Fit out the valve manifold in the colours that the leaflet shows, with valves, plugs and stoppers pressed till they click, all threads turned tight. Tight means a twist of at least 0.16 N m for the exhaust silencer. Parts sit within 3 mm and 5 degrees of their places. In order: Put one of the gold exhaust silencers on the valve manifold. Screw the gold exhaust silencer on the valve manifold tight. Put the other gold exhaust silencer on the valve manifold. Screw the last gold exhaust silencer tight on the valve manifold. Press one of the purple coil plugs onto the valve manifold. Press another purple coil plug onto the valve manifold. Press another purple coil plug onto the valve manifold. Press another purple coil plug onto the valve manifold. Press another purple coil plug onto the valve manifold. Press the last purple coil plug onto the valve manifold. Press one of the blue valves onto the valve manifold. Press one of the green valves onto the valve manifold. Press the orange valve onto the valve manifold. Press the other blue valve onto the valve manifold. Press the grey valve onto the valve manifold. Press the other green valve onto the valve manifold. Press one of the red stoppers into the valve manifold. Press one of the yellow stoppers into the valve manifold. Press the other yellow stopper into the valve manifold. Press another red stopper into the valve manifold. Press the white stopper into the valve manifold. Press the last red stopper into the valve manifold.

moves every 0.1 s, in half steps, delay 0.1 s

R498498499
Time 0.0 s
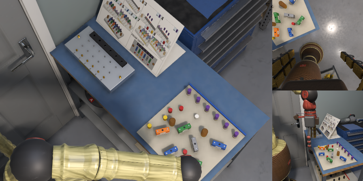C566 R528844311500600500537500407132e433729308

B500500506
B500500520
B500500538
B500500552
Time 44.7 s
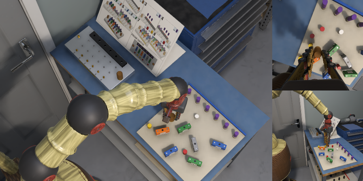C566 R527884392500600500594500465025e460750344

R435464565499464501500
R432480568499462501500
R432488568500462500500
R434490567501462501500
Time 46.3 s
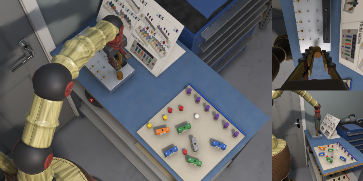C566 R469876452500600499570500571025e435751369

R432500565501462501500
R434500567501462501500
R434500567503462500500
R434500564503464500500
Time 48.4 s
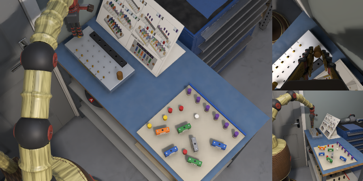C566 R427886496500600500496500600025e418775399

R496502499
hold
R497500494
R497502497
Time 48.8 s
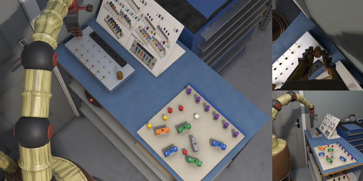C566 R426888497500600500496500600025e417776400

R497506497
R497506497
R500504497
R501502496
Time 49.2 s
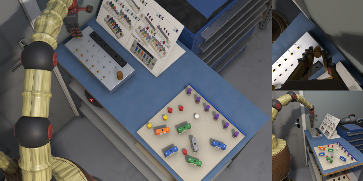C566 R425890497500600500496500600025e417777400

R501500496
R500498497
hold
hold
R500500497500540500500
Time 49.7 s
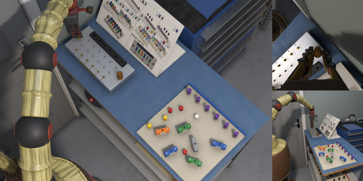C566 R425890497500600500496500600025e417777401

R500500497500582500500
R500500497500600500500
R500500497500600500500
R500500497501600499500
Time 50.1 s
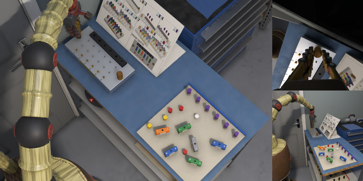C566 R425890497500600499549500587025e417777401

R500500497501600499500
R500500497501600501500
R500500497501600501500
R500498497500600500500
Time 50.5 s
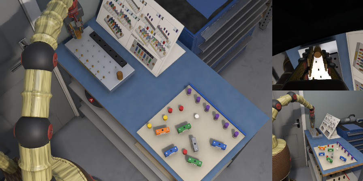C566 R425890497500600500595500532025e417777401

R499498499500600500500
R499500499501600499500
R501500499503600500500
R501500499503600500500
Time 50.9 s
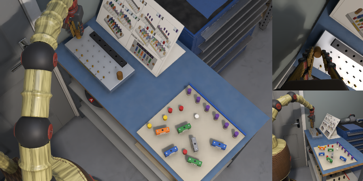C566 R425891497500600499592500462025e417777401

R501500499500594500510
R501500499500560500509
R501500499503524500500
hold
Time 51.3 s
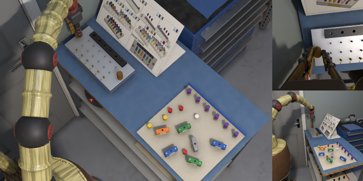C566 R425891497500600499561499421025e417778401

Re500504514
hold
hold
R497494494500500500500
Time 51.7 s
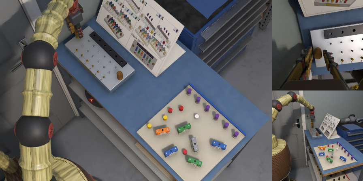C566 R426891497500600500559500419034e418776401

hold
R500496497
hold
R500496497500494500500
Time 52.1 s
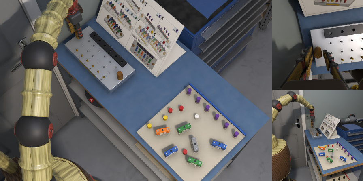C566 R425891497500600500559500419034e417777401

R498496496500458500500
R498496496500420500500
R500496497500402500500
R500496497501400499500
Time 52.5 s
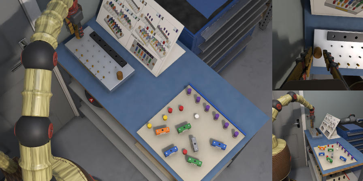C566 R425891497500600500580500440034e417777401

R500496497501398499500
R498494496500398500500
R501494496500398500500
R501496496500398500500
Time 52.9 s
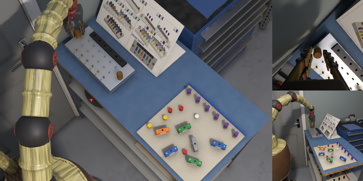C566 R425891497500600500598500520034e418776401

R500496497500398500500
R497496497500398500500
R498496496501400499500
R498496496501400499500
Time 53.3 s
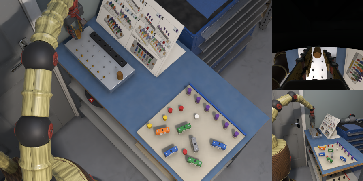C566 R425891497500600500558500581034e417777401

R500496497500398500500
R500496497500398500500
R500496497500398500500
R500496497501398499500
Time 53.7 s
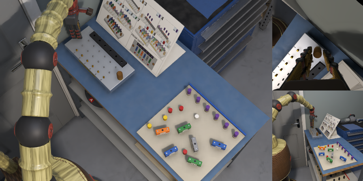C566 R425891497500600500497500600034e418777401

R500496497501398499500
R498496496500406500500
R498496496500440500500
hold
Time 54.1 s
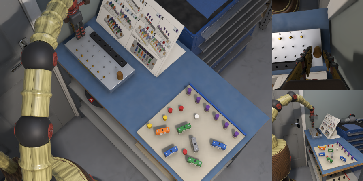C566 R425891497500600500431500572034e417777401

hold
R500494497500500500466
hold
hold
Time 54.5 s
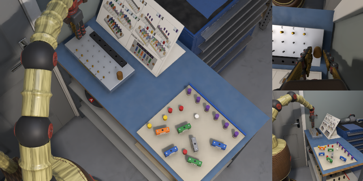C566 R425891497500600500424500565034e417777401

hold
hold
hold
hold
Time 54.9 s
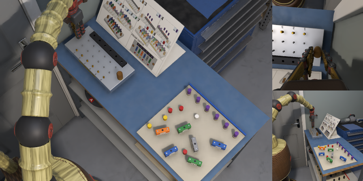C566 R425891497500600500424500565026e417777401

hold
hold
hold
R498496496500542500500
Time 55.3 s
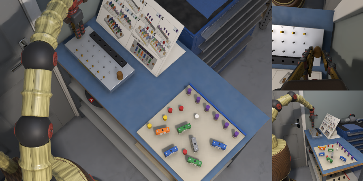C566 R425891497500600500424500565025e417777401

R498496496500584500500
R498496496500600500500
R498496496500602500500
R498496496501602501500
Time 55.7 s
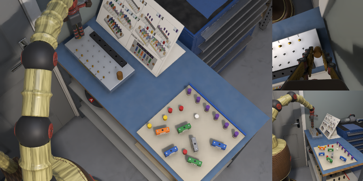C566 R425891497500600500471500596025e417777401

R498496496501602501500
R500496497500602500500
R499496499500602500500
R499496499501602501500
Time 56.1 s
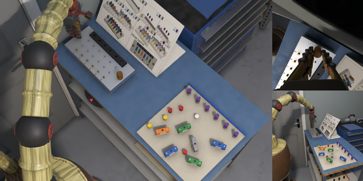C566 R426891497500600499545500590025e417777401

R499496499501602501500
R499496499501602501500
R499496499503602500500
R500496500503602500500
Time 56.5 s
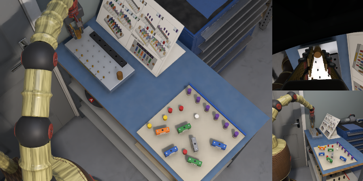C566 R425891497500600499594500535025e417777401

R500496500501600501500
R500496500500600500500
R500496500500602500500
R500496500503602500500
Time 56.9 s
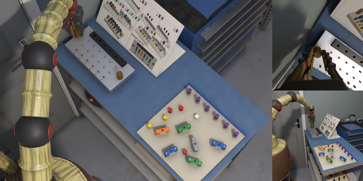C566 R425891497500600499596500472025e417777401

R501496499503596500510
R501496499501560499509
R501496499501522499500
hold
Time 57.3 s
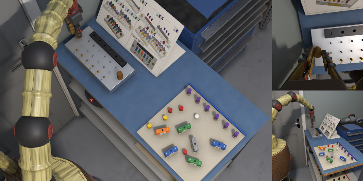C566 R425891497500600499561499420025e417777401

hold
R501496499
hold
hold
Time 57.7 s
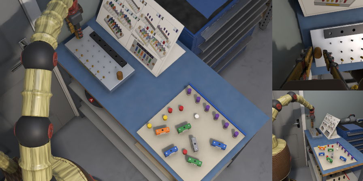C566 R425891497500600500559500419034e417777401

hold
hold
R500496497500460500500
R500496497500418500500
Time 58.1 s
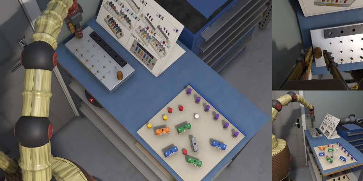C566 R425891497501600500562500421035e417777401

R500496497500400500500
R498496496500398500500
R498496496500398500500
R500496497500398500500
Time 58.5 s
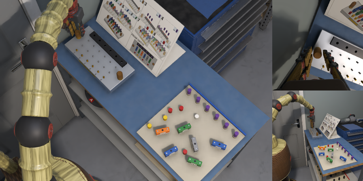C566 R425891497500600500598500482034e417777401

R500496497500398500500
R500496497500398500500
R500496497500398500500
R500494497501398499500
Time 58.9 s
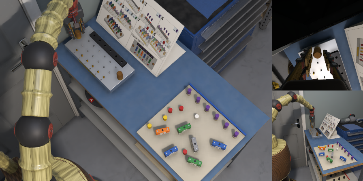C566 R425891497500600500589500546034e418777401

R498494496501398499500
R498496496500398500500
R498496496500400500500
R500496497500400500500
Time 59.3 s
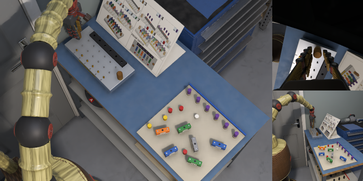C566 R425891497500600500533500594034e417777401

R500496497500398500500
R500496497500398500500
R500496497501398499500
R500496497501406499500
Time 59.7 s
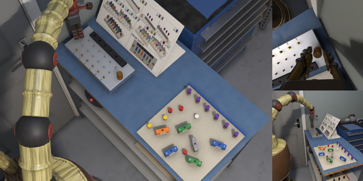C566 R425891497500600500452500588034e417777401

R498496496500440500500
hold
R500494497500496500500
R500494497500500500466
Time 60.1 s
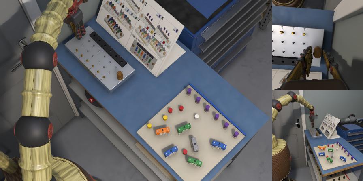C566 R425891497500600500424500565034e417777401

hold
hold
hold
hold
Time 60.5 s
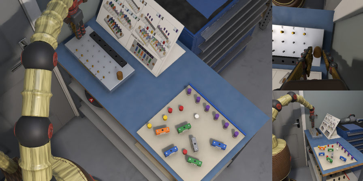C566 R425891497500600499424500565029e417777401

hold
hold
hold
hold
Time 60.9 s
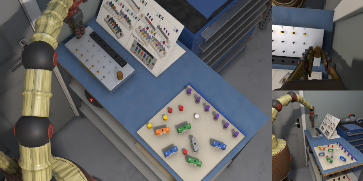C566 R425891497500600500424500565025e417777401

hold
R500496497500542500500
R500496497500584500500
R498498496501600501500
R498498496503600500500
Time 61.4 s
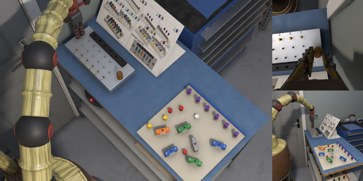C566 R425891497500600499446501584025e417777401

R498498496500602500500
R500498497500602500500
R500498497501602501500
R500498497501602501500
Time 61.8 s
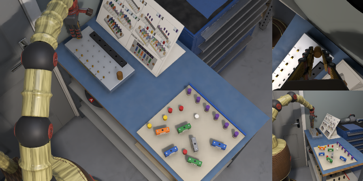C566 R425891497500600500517500598025e417777401

R499496499500602500500
R499496499500602500500
R499496499503602500500
R499496499503602500500
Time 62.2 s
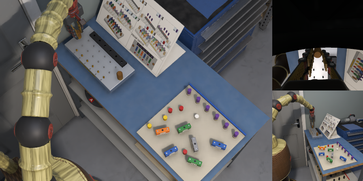C566 R425891497500600499585500552025e417777401

R499496499501602501500
R500496500501602501500
R500496500501602499500
R500496500501602499500
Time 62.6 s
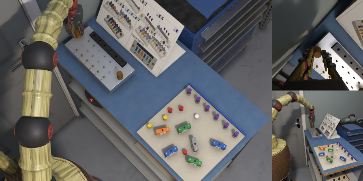C566 R425891497500600499598500480025e417777401

R500496500503602500500
R501496499503594500510
R501496499501560499509
hold
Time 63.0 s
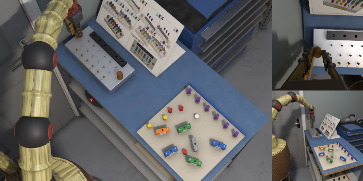C566 R425891497500600499563499422025e417777401

hold
hold
hold
R498496496501500501500
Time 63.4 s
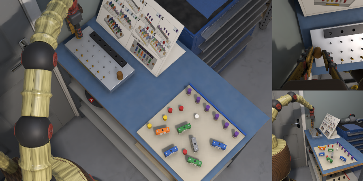C566 R425892497500600499559499419035e417777401

hold
hold
hold
R500496497
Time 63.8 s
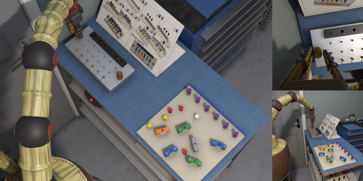C566 R425892497500600500559500419034e418777401

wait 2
R500494497500458500500
R500494497500416500500
R500496497501400499500
R500498497501400499500
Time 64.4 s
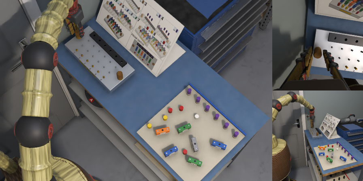C566 R425891497500600500590500456034e418777401

R498496496500398500500
R498496496499398499500
R500496497500398500500
R500496497500398500500
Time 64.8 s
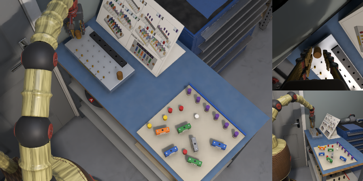C566 R425892497500600500596500529034e417777401

R500494497500398500500
R498496496501398499500
R498496496501398499500
R498496496500400500500
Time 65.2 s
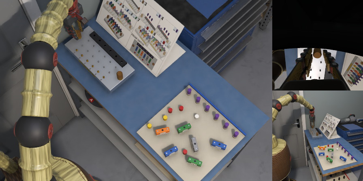C566 R425892497500600500550500587034e417777401

R500494497500400500500
R500496497500398500500
R500496497500398500500
R500496497500398500500
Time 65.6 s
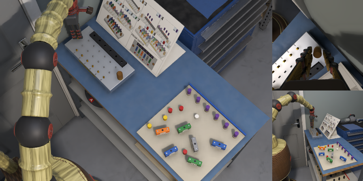C566 R425891497500600500487500599034e417777401

R500496497500398500500
R500496497500406500500
R498496496501440499500
hold
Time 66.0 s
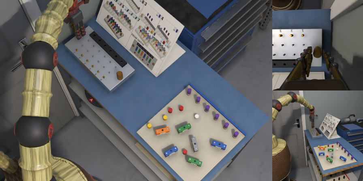C566 R425891497500600500425501566034e417777401

hold
R501496496500500500466
hold
R500496497
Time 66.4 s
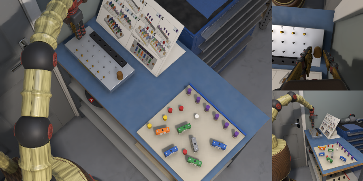C566 R425891497501600500424501565034e417777401

hold
hold
hold
hold
hold
